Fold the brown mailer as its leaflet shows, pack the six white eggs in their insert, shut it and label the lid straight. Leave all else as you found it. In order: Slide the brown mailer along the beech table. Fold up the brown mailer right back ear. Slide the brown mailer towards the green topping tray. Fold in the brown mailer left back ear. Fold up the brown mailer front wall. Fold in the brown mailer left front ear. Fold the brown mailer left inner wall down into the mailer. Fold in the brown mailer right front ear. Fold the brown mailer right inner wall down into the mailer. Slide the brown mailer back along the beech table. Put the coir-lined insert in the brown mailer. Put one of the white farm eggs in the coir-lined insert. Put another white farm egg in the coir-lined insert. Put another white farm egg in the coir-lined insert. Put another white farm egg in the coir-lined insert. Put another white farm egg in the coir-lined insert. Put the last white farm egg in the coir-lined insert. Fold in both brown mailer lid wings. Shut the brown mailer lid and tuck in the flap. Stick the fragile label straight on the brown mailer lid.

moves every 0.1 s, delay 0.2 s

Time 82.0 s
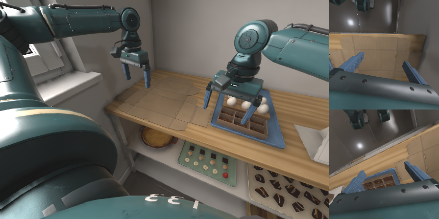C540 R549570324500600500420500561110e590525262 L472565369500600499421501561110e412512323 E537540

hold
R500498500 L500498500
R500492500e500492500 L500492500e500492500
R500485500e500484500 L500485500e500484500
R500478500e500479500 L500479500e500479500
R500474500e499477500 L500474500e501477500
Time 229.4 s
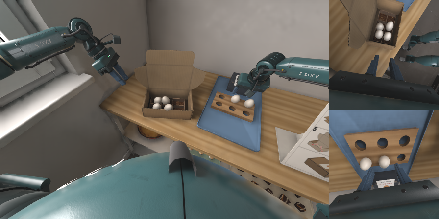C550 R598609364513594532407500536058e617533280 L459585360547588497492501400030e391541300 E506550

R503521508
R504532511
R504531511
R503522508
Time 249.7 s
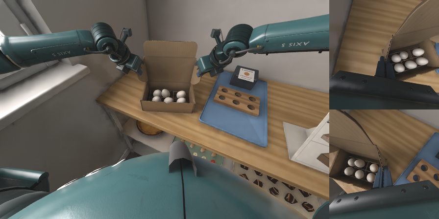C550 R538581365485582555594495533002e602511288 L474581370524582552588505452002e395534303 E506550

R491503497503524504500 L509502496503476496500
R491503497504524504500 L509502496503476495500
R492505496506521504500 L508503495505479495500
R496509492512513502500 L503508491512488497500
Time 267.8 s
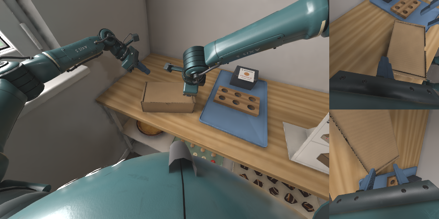C550 R531589353515583554515444582050e580503295 L483587381567573510502511401000e407548311 E506550

R561493518513507496500e546528484
R561499517512507497500e539525483
R561503517511507497500e534524482
R561505517511506496500e530525482
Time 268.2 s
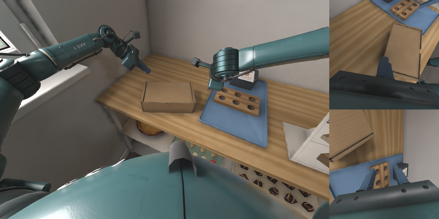C550 R557583361526570567520429567050e601512288 L484586380567574509504509400000e407547311 E506550

R561506516511506496500
R559506517510506497500
R557508519510506498500
R547518525507505498500
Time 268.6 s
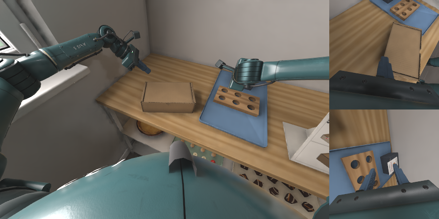C550 R584585368536557574522418553050e614522280 L484586380567574509504509400000e407547311 E506550

R534525529504502499500
R517517520
R505505507501500500500
hold
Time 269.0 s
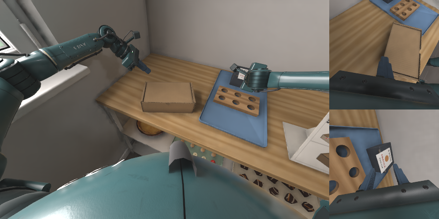C550 R605593378542548577523412542050e617530280 L484586380567574509504509400000e407547311 E506550

hold
hold
hold
R499500501 L500499500
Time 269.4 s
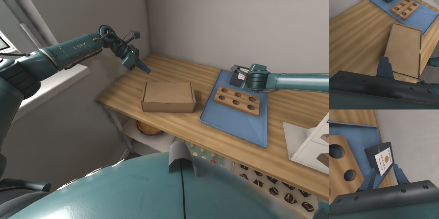C550 R606594380542547577523412541050e616531280 L484586380567574509504509400000e407547311 E506550

R498500501
hold
hold
hold
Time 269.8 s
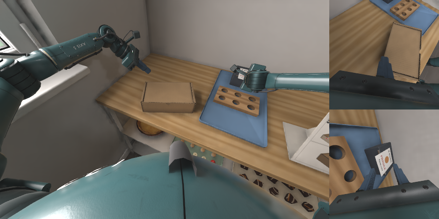C550 R606594380542547577523412541050e616531281 L484586380567574509504509400000e407547311 E506550

R505504506e496498504
R509508513e493502508
R511509515
R510509513
R506505508
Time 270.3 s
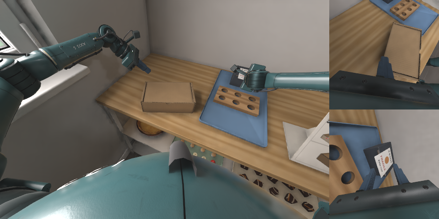C550 R608595383542547577523412541050e614531283 L484586380567574509504509400000e407547311 E506550

R502502503
L500500500
R500500500500500499460
R500500500500500499460
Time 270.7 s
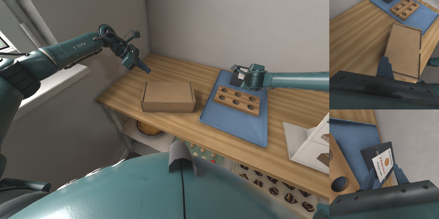C550 R611598387542547577523412542050e613534284 L484586380567574509504509400000e407547311 E506550

R500500500500500500460
R500500500500500500461
hold
hold
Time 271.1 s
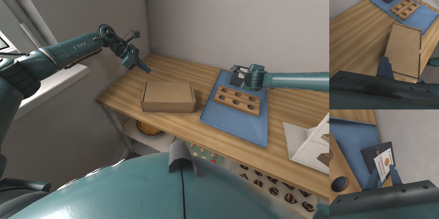C550 R611598387542547577522412542025e613534285 L484586380567574509504509400000e407547311 E506550

hold
hold
hold
hold
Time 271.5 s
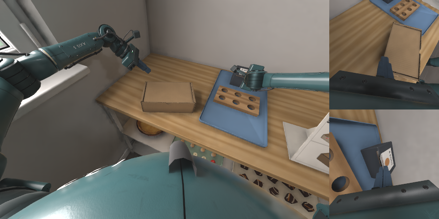C550 R611598387543547577522412542000e613534285 L484586380567574509504509400000e407547311 E506550

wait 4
R501500500
hold
hold
R501487500e505500495
R501471499e508493491
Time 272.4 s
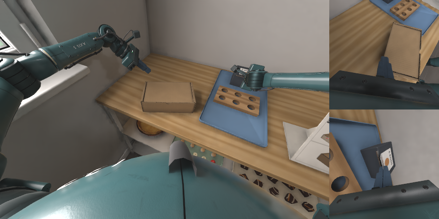C550 R611598386542547577522412542000e613534284 L484586380567574509504509400000e407547311 E506550

R497461495500499501500
R493456491499497501500
R488455487498495500500
R482457484498494500500
